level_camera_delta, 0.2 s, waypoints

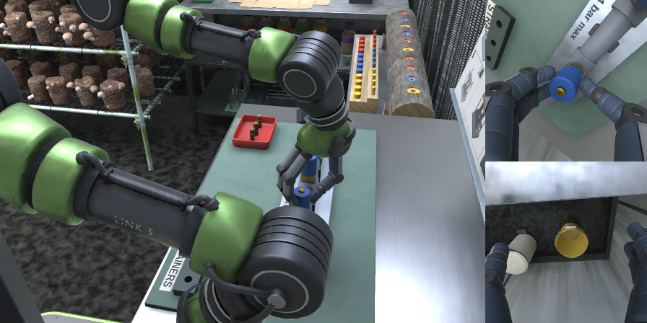R -42 530 293, 0 100 0, 98 0 -21, 126, tips 0 -75 146, 12 74 147, -12 74 147. L 82 502 601, -29 95 -9, 90 31 30, 26, tips 0 23 145, 12 -20 147, -12 -20 147. Base. Camera 617, -2 58 81, 100 4 0

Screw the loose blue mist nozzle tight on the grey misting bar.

R500500500500500500500 L498500500499462500506t500503499i500496500m500496499 B500500500
